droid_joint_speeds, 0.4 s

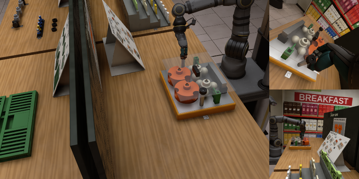R joints -45 -12 -52 109 27 78 -92, 369 35 139, -1 -1 -100, 17 99 -1, 24, tips 11 21 104, 18 59 106, 3 56 105. Torso joints 393. Base. Camera 757 1114 949, -9 -74 -67, -98 19 -8

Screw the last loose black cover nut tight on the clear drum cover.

[1.13, -0.48, 1.42, 0.58, -0.81, -0.90, 2.61, 0.89, 0.003, 0.012, -0.004, -0.001, -0.005, -0.002, 0.000, -0.002, 0.000, 0.000, 0.000, 0.000, 0.000]
